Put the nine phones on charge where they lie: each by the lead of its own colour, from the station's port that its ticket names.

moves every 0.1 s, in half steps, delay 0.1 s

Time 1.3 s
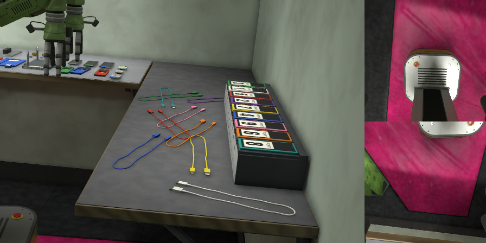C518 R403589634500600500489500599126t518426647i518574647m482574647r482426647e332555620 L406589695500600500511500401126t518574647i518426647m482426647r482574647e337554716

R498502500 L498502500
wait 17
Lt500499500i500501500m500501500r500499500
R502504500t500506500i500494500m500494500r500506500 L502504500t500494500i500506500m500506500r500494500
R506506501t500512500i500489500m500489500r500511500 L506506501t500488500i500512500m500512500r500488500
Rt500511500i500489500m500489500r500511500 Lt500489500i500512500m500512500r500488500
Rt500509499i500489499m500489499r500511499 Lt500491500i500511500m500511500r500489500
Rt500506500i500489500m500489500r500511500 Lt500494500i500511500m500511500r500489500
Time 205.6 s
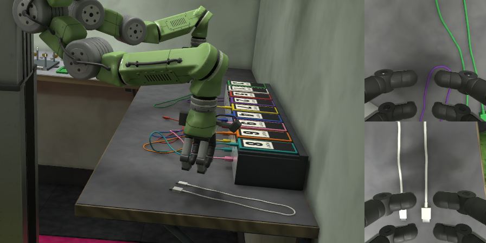C518 R518614504500600501470501405015t518484630i518516631m482516630r482484631e447560535 L521611703498600498440501580016t519516631i518485630m482484631r482515631e459558660

L491528597504484500500
L493530595504484498500
L493534589502486498500
L493532571502488498500
R498502498 L495528553504490498500
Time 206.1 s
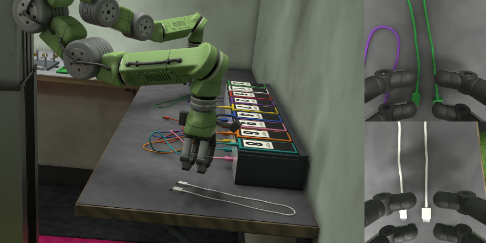C518 R518614504500600501470501405015t518484630i518516631m482516630r482484631e447560535 L519620729499600498429500571016t519516631i518485630m482484631r482515631e465556674

L499518526
hold
hold
hold
hold
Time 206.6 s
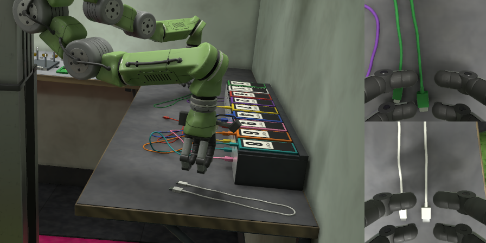C518 R518614504500600501470501405015t518484630i518516631m482516630r482484631e447560535 L519623734500600500427500568016t519516631i518485630m482484631r482515631e466555679

hold
L500500498
L502500498
hold
hold
hold
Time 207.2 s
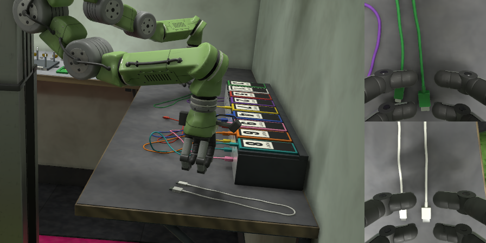C518 R518614504500600501470501405015t518484630i518516631m482516630r482484631e447560535 L520623734500600500427500568016t519516631i518485630m482484631r482515631e466555679

L495510492500496500500e495518494
L490518485500492500500e491524489
L486526481498490500500
L486524483500488500500
L486528485500492500500
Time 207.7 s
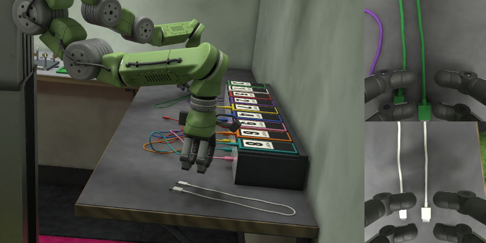C518 R518614504500600500470500405015t518484630i518516631m482516630r482484631e447561535 L518627731499600499423500564016t519516631i518485630m482484631r482515631e465559677

L493524493500496500500
L498520496
L500514502
L503508506
L505502508
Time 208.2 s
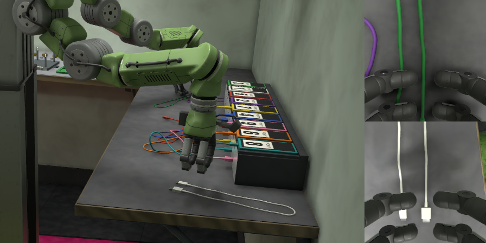C518 R518614504500600501470501405015t518484630i518516631m482516630r482484631e447561535 L517632730499600499421500561016t519516631i518485630m482484630r482515631e464562676

L509502511
L509504513
L507506511m500500501
L505506508
L500506502
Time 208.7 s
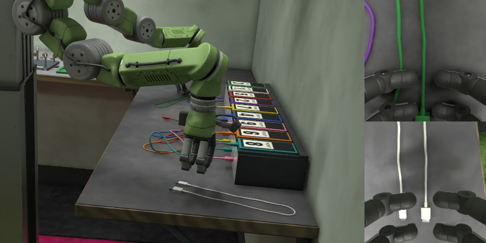C518 R518614504500600501470501405015t518484630i518516631m482516630r482484631e447561535 L519632733500600499421500561015t519516631i518485630m482485630r482515631e466559679

hold
L498506498m500498502
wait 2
Lt500497500i500502500m500502501r500497500
Lt500495500i500505500m500505500r500495500
Lt500495500r500495500
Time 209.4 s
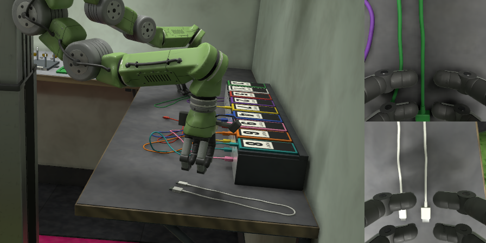C518 R518614504500600501470501405015t518484630i518516631m482516630r482484631e447561535 L519632733500600499421501561013t519514631i518485630m482486631r482514631e466559679

Lt500496500i500505500m500505500r500495500
Lt500496500i500505500m500505500r500495500
Lt500496500i500505500m500505500r500495500
Lt500496500i500505500m500505500r500495500
Lt500496500i500505500m500499500r500500499
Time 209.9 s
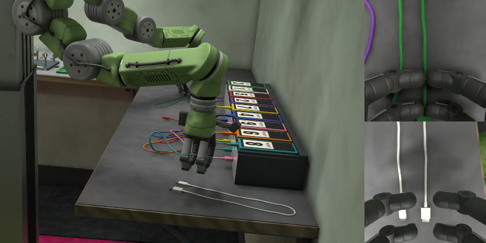C518 R518614504500600501470501405015t518484630i518516631m482516630r482484631e447561535 L520632733500600499421500561000t519508631i518493631m482492631r482508631e466559679

Lt500496500i500505500
Lt500497499i500501499r500500499
Lt500497497i500505496m500506497r500494497
Lt500496497i500506496m500508497r500493497
L498504498
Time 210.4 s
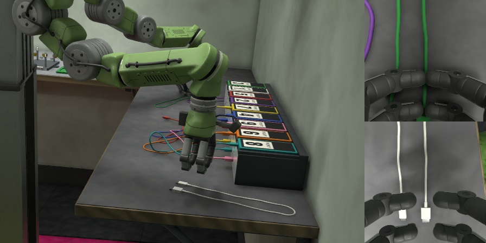C518 R518614504500600501470501405015t518484630i518516631m482516630r482484631e447561535 L519632733499600499421500561000t519507631i518493631m482491630r482507630e467559679

L498496498
L498490498t500496497m500506497
L498482500
L500478500i500507496
L498478498i500508496m500507496r500493496
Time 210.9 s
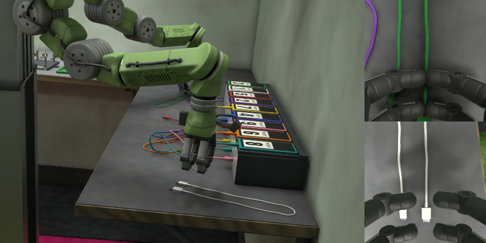C518 R518614504500600500470500405015t518484630i518516631m482516630r482484631e447561535 L519629734499600499421500561000t519507631i518493631m482492631r482507631e466558679

L498478498t500495496i500508495m500508495r500492495
L498488498t500494496i500509495m500509495r500491495
L500496498i500510494m500509494r500490494
Lt500493495m500510494
Li500511493m500511493r500489493
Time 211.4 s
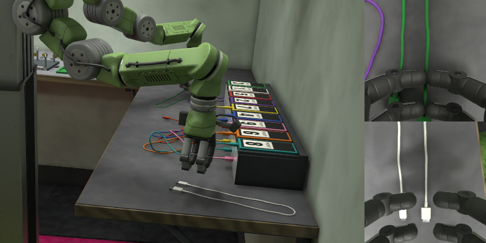C518 R518614504500600501470501405015t518484630i518516631m482516630r482484631e447561535 L519626733499600499421500561000t519507631i518493631m482492631r482507631e466558679

Lt500492495i500512493m500512493r500488493
L498498496t500491494i500513492m500513492r500487492
L494490478500508500500i500514491
L490480455500516502500t500490493m500514491r500486491
L485470431500524502500i500515490m500515491r500485491
L484464415500532504500t500489492i500516489m500516490r500484490
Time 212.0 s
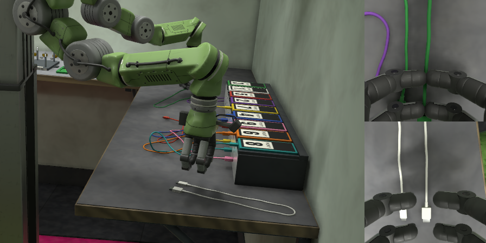C518 R518614505500600500470500405015t518484630i518516631m482516630r482484631e447561535 L518623729499600499425499566000t519507631i518493631m482492631r482507631e464559675

L481472405498534504500i500517489m500516489r500483489
L480482401498534504500t500488491i500518488m500517488r500483488
L480492397499536506500i500518487m500518487r500482487
L480498397501536506500t500487491i500519487m500519487r500481487
L484502395501534506500t500487490i500520486m500519486r500481486
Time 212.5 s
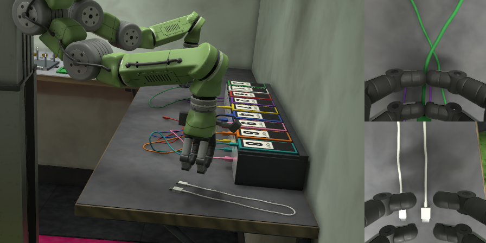C518 R518614504500600500470501405015t518484630i518516631m482516630r482484631e447561535 L514616704496600501448497586000t519507631i518494631m482492631r482507631e454564658

L492504396498534504500t500486489i500520485m500520485r500480485
L504504397498536504500i500521484m500521485r500479485
L516504402500536504500t500485488m500522484r500478484
L535508408500534504500i500522483
L548516415500534504500t500484488i500523483m500523483r500477483
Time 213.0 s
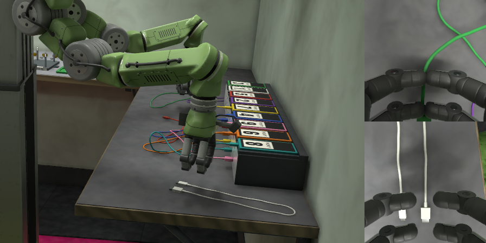C518 R518614504500600501470501405015t518484630i518516631m482516630r482484631e447561535 L513616676493600504479494598000t519507631i518494631m482492631r482507631e447565646

Re500500500 L555524424500530504500t500484487i500524481m500524482r500476482e537488486
L554530434500524502500t500483487m500524481r500476481
L547530449500516500500t500483486i500525480m500525480r500475480
L541526466i500525479m500526480
L530518483t500482485i500526478m500526479r500474479
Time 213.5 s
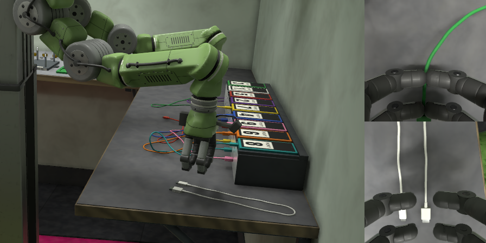C518 R518614504500600501470501405015t518484630i518516631m482516630r482484631e447561535 L527622657491599508504492600000t519506631i518494631m482492631r482507631e456564642

L522510494i500527478m500527478
L510504497t500481484i500527477r500473477
Li500528476m500528477r500472477
L498502502m500528476r500472476
Lt500480483i500529475m500529475r500471475
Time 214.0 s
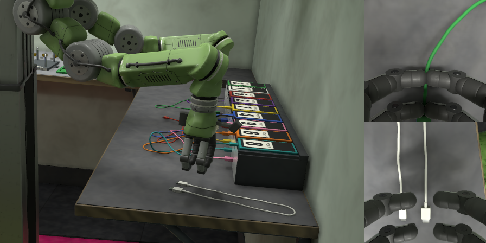C518 R518614504500600501470501405015t518484630i518516631m482516630r482484631e447561535 L532625654491599508505493600000t519506631i518494631m482492631r482507631e461565641

Li500529474
Lt499479482i500530473m500530474r500470474
L506502499504502502500
L512504501508502503500
L512504501508500503500
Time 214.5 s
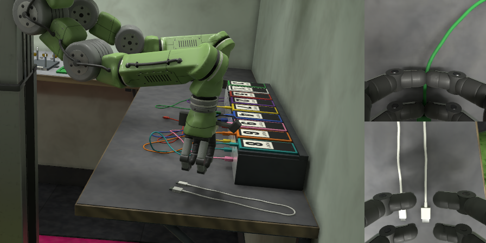C518 R518614504500600501470501405015t518484630i518516631m482516630r482484631e447561535 L533625655491599510505491599000t518506631i518494631m482492631r482507631e462564641

L512502499506500501500t501479482m500531473
L510500499r500470473
L508500501
L508502501
L510502501
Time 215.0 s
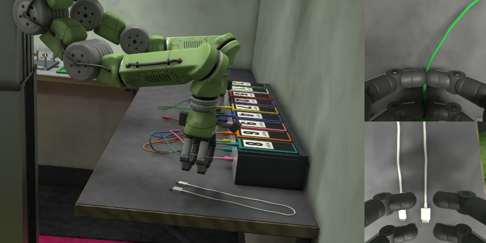C518 R518614504500600501470501405015t518484630i518516631m482516630r482484631e447561535 L537625655489598514506487599000t519506631i518494631m482492631r482507631e466563640

L516500498
L520500498
L522500500
L520500500
hold
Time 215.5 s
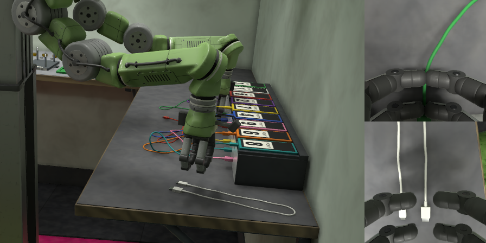C518 R517614504500600501470501405015t518484630i518516631m482516630r482484631e447561535 L539626654489598513505487599000t519506631i518494631m482492631r482507631e469562641

L514498501
L506498501
L498498502
L496500502
hold
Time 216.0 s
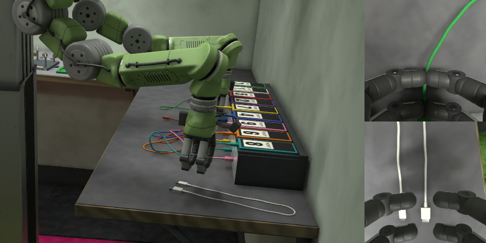C518 R518614504500600501470501405015t518484630i518516631m482516630r482484631e447561535 L539625654489599513506487599000t519506631i518494631m482492631r482507631e468563640

hold
hold
L498500500
hold
R496512500 Lt500482484i500527476m500528476r500473476
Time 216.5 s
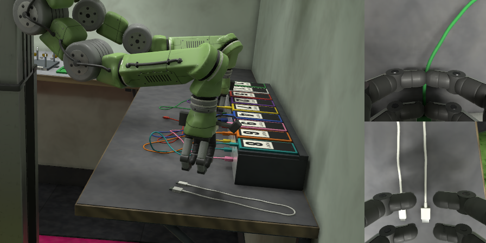C518 R518614504500600501470501405015t518484630i518516631m482516630r482484631e447561535 L539625654489599514506487599000t519506631i518494631m482492631r482507631e468563640

R492528503 Lt500492491i500515488m500516488r500485488
R486536503 L496498500t500505497i500497497m500499497r500502497
R482538504 L496492500t500509500i500491500m500492500r500509500
R486528503 L490480501t500510501i500488501m500491500r500510500
R492512503 L480462504496498498500t500507502m500492501
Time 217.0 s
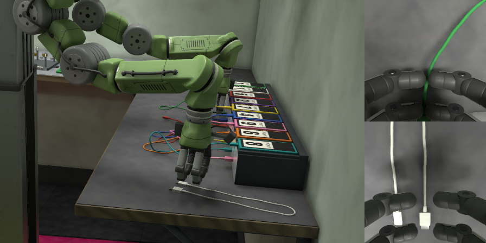C518 R515622505500600501470501405015t518484630i518516631m482516630r482484631e445564536 L538624654489598514506487599006t519512630i518490629m482489630r482511629e468562640

L468454517491498495500t500502500i500496500m500497500r500503500
L458456538487500489500
L457454550485500487500i500501500m500501500r500499500
L465444550487498487500
L470440543491500493500
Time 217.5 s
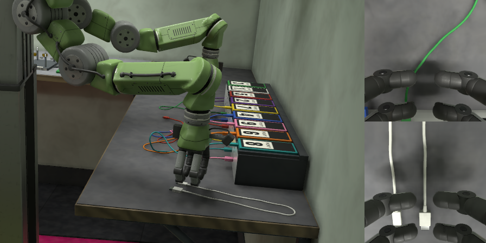C518 R515622505500600501470501405015t518484630i518516631m482516630r482484631e444564536 L529611662498600503504497600016t519516630i518484630m482484630r482516630e457562644

L466444540498500498500
L457460548504500500500
L442480564508500501500
L431496575510500501500
L428500581512500501500
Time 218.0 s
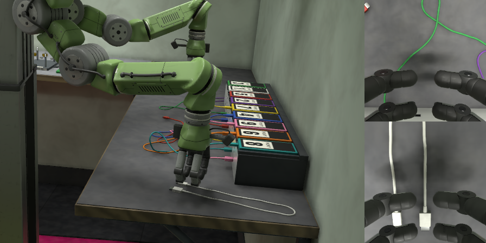C518 R515622505500600501470501405015t518484630i518516631m482516630r482484631e444564536 L517600677501600504504496600016t519516630i518484630m482484630r482515630e449558646

L428502583512500501500
L428504585510500501500
L430504585510500501500
L432502585512500501500
L432502585512500501500
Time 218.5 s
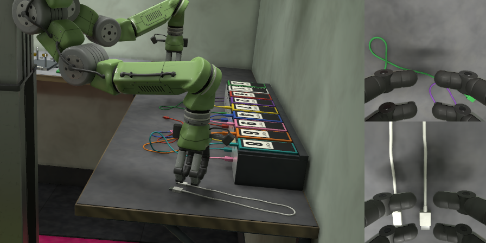C518 R515622505500600501470501405015t518484630i518516631m482516630r482484631e444564536 L498599700502599514504486599016t519516630i518484630m482484630r482515630e439559647

L430502585512500501500
L430502585512500501500
L430502583512498501500
L425502580512498499500
L421502576512500499500
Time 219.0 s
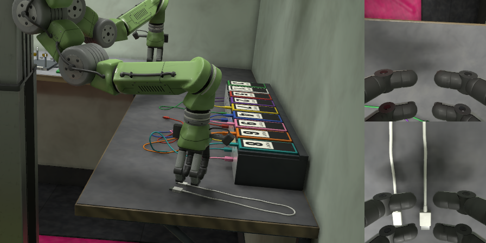C518 R515622505500600501470501405015t518484630i518516631m482516630r482484631e444564536 L480599724502597523503477597016t519516630i518484630m482484630r482515630e435561649

L417502571512500501500
L412502565512500501500
L409502559512500501500
L405502556512500501500
L405502554510500499500
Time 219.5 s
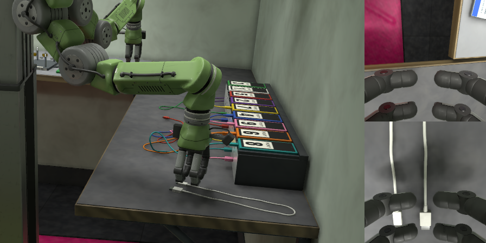C518 R515622505500600501470501405015t518484630i518516631m482516630r482484631e444564536 L456599742503594533504467594016t519516630i518484630m482484630r482515630e431563652

L405500554510500499500
L414502547510498501500
L431502537508498501500
L456502522506500501500
L479500510
